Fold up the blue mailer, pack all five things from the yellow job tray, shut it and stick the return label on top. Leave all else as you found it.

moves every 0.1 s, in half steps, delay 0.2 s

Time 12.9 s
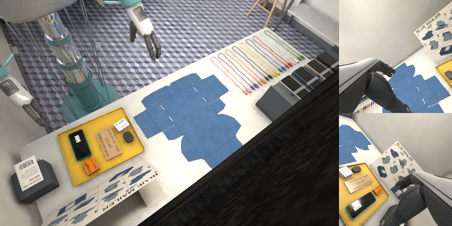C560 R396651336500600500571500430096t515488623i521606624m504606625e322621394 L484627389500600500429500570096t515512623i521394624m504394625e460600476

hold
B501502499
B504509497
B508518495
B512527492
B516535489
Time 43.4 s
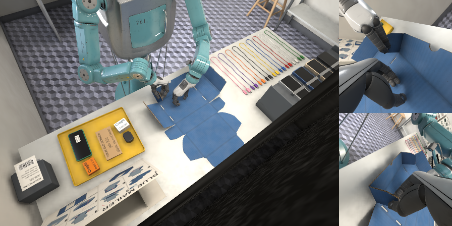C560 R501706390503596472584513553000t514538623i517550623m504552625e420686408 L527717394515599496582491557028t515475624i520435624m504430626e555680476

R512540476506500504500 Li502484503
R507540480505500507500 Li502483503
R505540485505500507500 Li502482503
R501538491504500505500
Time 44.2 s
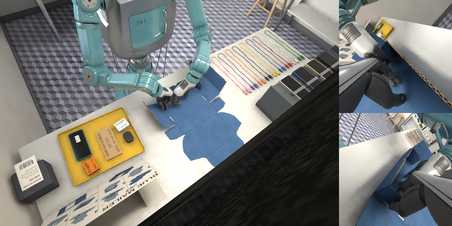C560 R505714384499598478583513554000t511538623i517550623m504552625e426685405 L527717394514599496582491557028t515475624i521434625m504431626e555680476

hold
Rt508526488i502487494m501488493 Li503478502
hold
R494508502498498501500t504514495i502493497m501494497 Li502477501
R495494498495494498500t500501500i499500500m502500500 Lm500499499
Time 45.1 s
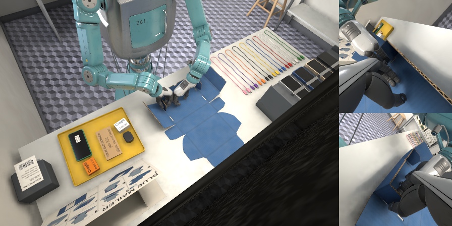C560 R504712384502597475582513556001t511536624i517551624m503552625e423685405 L528717395514599496582491557029t515475624i521432625m504430625e555680476

R500486500t501492500i500511501m501512500 L503512501502500499500
R506480489504498498500t503487501i501516502m500513500 L516498496500498500500i502477502
R517472473507498497500t503491501m500511500 L533484491498496501500
R529472460508500499500t502496501i503507501 L546468485496496500500i500492500
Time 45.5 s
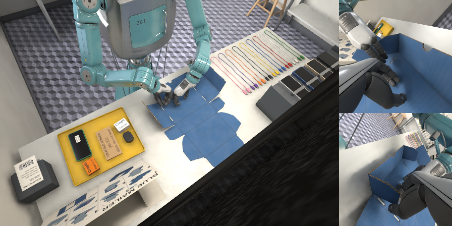C560 R504709384504596472582513555015t512531623i517558624m504561625e424685405 L528716395514599496582491557033t515475624i522424627m504430626e556679476

R541478446508500499500t501500500i503503500 L564462487494496500500i499514499e538474497
R550490432510500498500t501500500i503501500 L586468488494496502500i498520499
R554498421510502498500 L604474489496496502500i499517498
R557500418510502498500 L612476488496496502500i499508499
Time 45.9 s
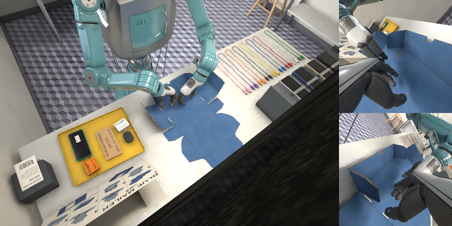C560 R510704375505597478582508557030t514524624i520569625m504569625e434679398 L539710392513599493580493559036t515475624i522418627m504430626e563675475

R545502416510506492500 L614480492493496503500
R522508413509510481500 L615486496489494505500
R492518419510512472500 L609498507481490512500
R469526431511512469500 L599514520472486520500
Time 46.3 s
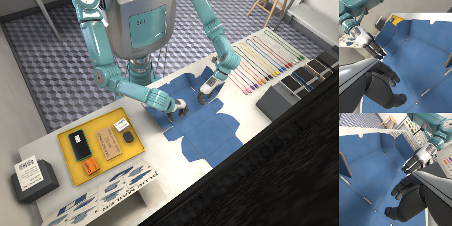C560 R521704358509599486584500555030t515524624i521569625m504569625e445669391 L563705390511599489579498562030t515475624i521430626m504430626e571669476

R460534450510508472500 L579532528472488520500
R465534469507504480500 L555538527478494516500
R478526483 L529532518489498509500
R491514493501500497500 L512516508
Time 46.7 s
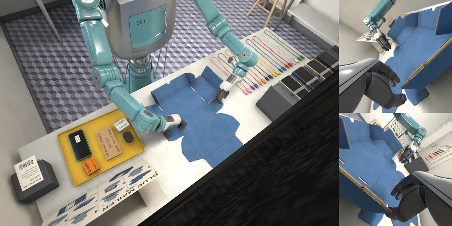C560 R516709346528596493585479548030t515524624i521569625m504569625e441669390 L581708393500596472572519566030t515475624i521431626m504430626e574672485

L503504501
hold
R500500500
R499502498 L497502499
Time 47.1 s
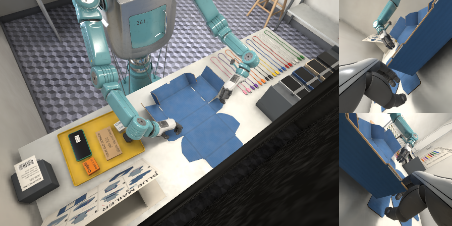C560 R514712344530595494584476548030t515524624i521569625m504569625e440669390 L583711394497595469572523566030t515475624i521430626m504430626e573672486

R492512492 L491514495
R488524486498498501500 L484526494501500502500
R489528489 L487530495
R497524497 L494526496
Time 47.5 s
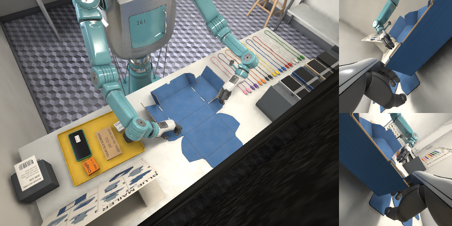C560 R513714343530595494584477549030t515524624i521569625m504569625e441668389 L582714394497595469572523566030t515475624i521430626m504430626e572673485

R506516504 L494516496
R512508508 L489508494
R515508511 L485508489t500501501
R515508511 L485508489
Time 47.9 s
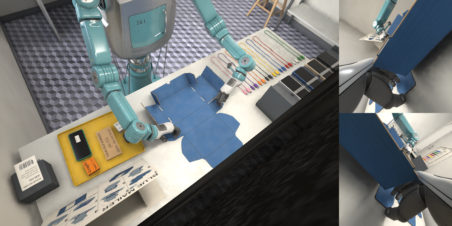C560 R513716343530595493584477549031t514524624i521569625m504569625e442668389 L580716393497595469571523566030t514475624i521430626m504430626e571673484

R514508512t502501501 L485508491
R514508512 L487510490t502499501
R513508510t503503500 L488510492t503497500
R510508509t504505500 L488508492t504496500
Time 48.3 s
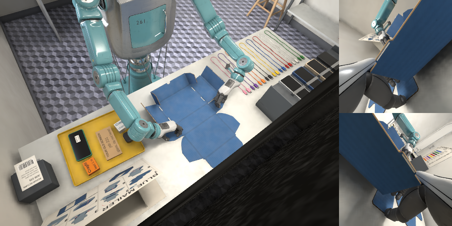C560 R515716344530595493584478549034t513520625i521569625m504569625e443669390 L578716391498595469571523566034t513479625i521430626m504430626e570674483

R508502508t505508499 L491502495t504493499
R507494506t505510499 L494496496t505491499
R504488505t506512499 L495490498t505489499
R504482505t505514498 L495482498t505488499
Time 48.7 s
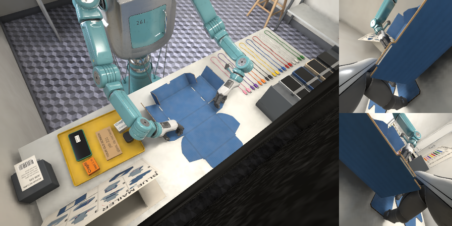C560 R516716345529595493584478549037t514517625i521569625m504569625e443669390 L577716390498595470571522566037t513483625i521430626m504430626e570674483

R504480505t503515498 L494478496t504486498
R507478506t503516497 L493476494t503485497
R510476509t503517497 L491474493t503483497
R514474512t502517497 L485472491t503483497
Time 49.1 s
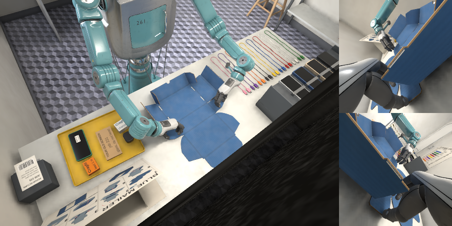C560 R516712345529595493584478549036t516519625i521569625m504569625e442669390 L577712390498595470571523566037t516482625i521430626m504430626e571673483

R519474514t502518496 L482472488t502482496
R525474518t502518496 L476474484t503481496
R531478522t502519496 L472478479t503480496
R534484525t502519496 L466484475t503480496
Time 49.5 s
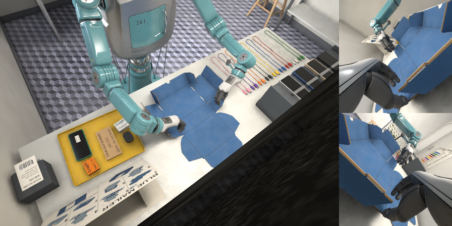C560 R518706346529595492585478549034t516520625i521569625m504569625e442669390 L575706389498595470571522566035t515480625i521430626m504430626e572672482

R537494526t503519496 L463494474t503480496
R536504524t503519496 L466502475t503480495
R514512507 L489512489t503483496
R486514486t502504499 L516514508t503494499
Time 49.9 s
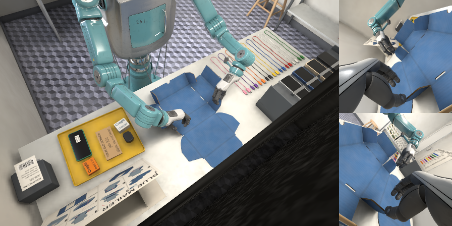C560 R524700351529595492584478549018t516536621i521569625m504569625e444669391 L569700385498595470572522566020t515465622i521430626m504430626e570671479

R463508472t500493503 L537508528t501505503
R457510468502500499500t499488504 L544510534t500511504
R459522469t499487504 L543522530t500513504
R467532477t498488503 L533532523t499512503
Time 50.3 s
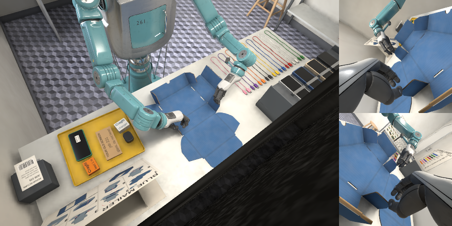C560 R518702346530595494584477549017t517537621i521569625m504569625e442668389 L575702389497595470571523566016t517462621i521430626m504430626e572672483

R482540488t498491502 L517540515t498510502
R494540496 L506540504
R500526500 L500526500
R500510500
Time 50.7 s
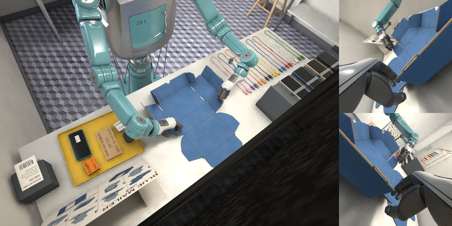C560 R514709343530595494584477549029t515525624i521569625m504569625e441668389 L580710392497595469571524566029t516474624i521430626m504430626e572673485

hold
hold
hold
R516512517 L480512489
R533522532 L463522479
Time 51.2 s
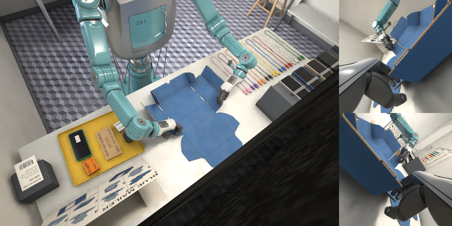C560 R514711343530595494584477549030t515525625i521569625m504569625e441668389 L580711392497595469571524566030t516475624i521430626m504430626e572673485

R543518536499502503500 L454518472503500497500
R544504534497502508500 L455504469506500493500
R547496535493502514500 L453496465511498489500
R547496535490504517500 L453496465514496488500
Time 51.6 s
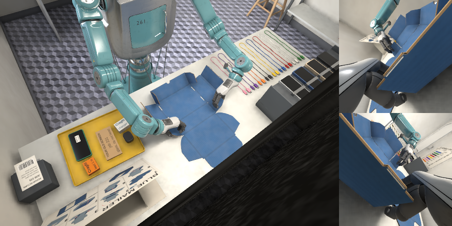C560 R521714349528596493585478548030t515525625i521569625m504569625e444671392 L572714388498596471572521566030t515476624i521430626m504430626e568674481

R545494531 L456492466
R540494529 L459492469503500497500
R535498527500500500500 L465498473
R529504523t501504499 L469502478t500496500
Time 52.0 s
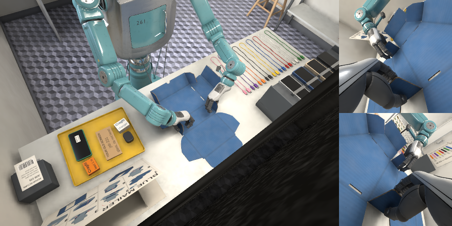C560 R529713356519597488587489547033t514521625i521569625m504569625e449671395 L564713381505597478572512569033t515479625i521430626m504430626e565672474

R522512517 L476512484t500495500
R515516511t501504499 L485516489t500495499
R509514505 L491514495
R503504501 L497504499t501497499
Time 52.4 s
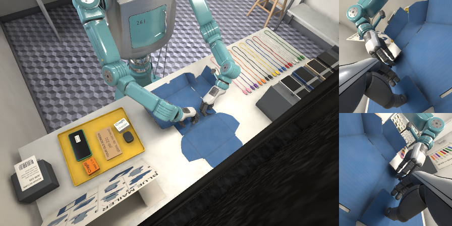C560 R535714360519597488587489547031t515524624i521569625m504569625e452671397 L558714377505597478572511569031t514476625i521430626m504430626e562672471

R494484496t501502500 L506484504
R485470491 L515468509t501500500
R481468486498502505500 L521466513503498497500
R480474482496502510500t501500500 L523474514508496492500t500501501
